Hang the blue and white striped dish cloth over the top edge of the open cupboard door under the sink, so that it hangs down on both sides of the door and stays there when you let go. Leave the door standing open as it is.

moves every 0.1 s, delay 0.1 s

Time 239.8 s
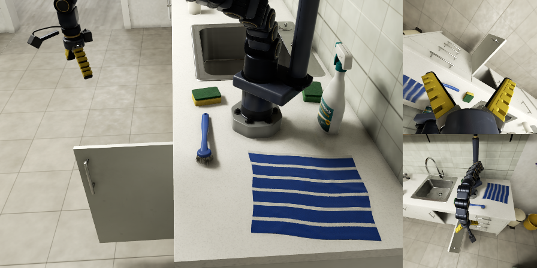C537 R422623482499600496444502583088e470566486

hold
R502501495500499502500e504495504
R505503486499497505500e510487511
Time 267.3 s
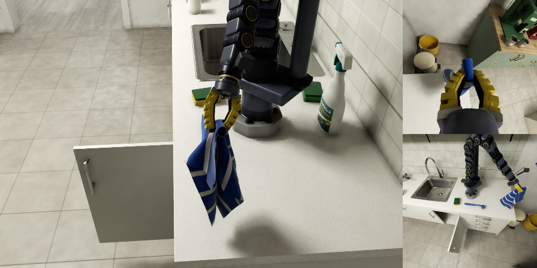C537 R507609404473560425404474514003e525543473

R448497519500512503500
R450501521501512503500
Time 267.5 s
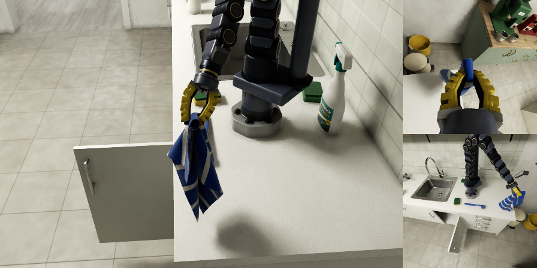C537 R496608408465559427407472522003e521543476

R451505524501512503500
R453508527500512503500
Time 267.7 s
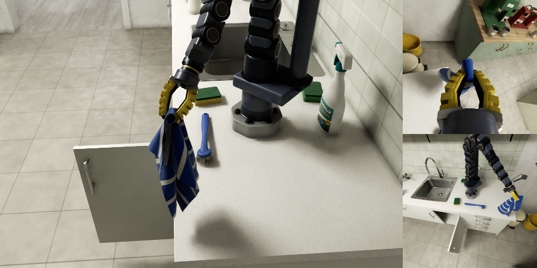C537 R485609412457559431410470531003e518543478

R455512529500512502500
R457515531501512502500
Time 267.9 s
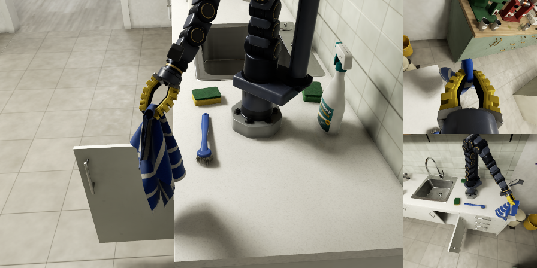C537 R475611419450558435413468539003e512544480

R460519532501512501500
R463522533501511501500e474516513
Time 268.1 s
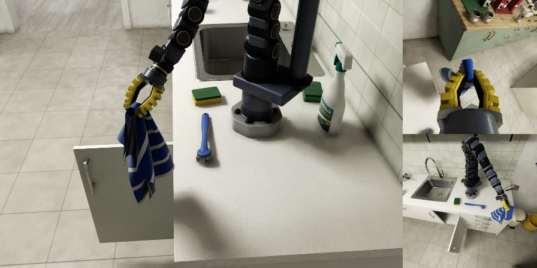C537 R465614426444558441417467546003e506547483

R466526534501511501500e474519514
R469530535501511500500e473523515
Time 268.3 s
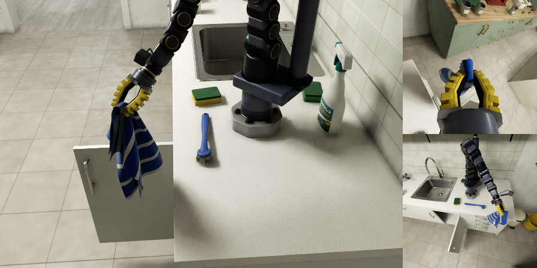C537 R457619433439558446422466552003e501551487

R472532535501511500500
R475534534501510500500
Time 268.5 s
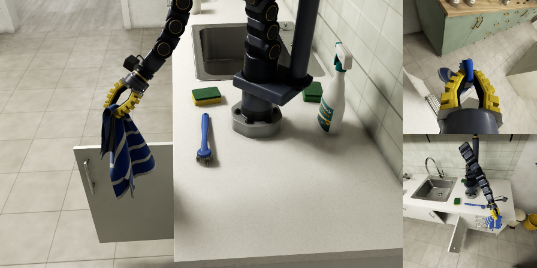C537 R451626441435558451426466558003e494556490

R476536534501510500500
R478537534501509500500
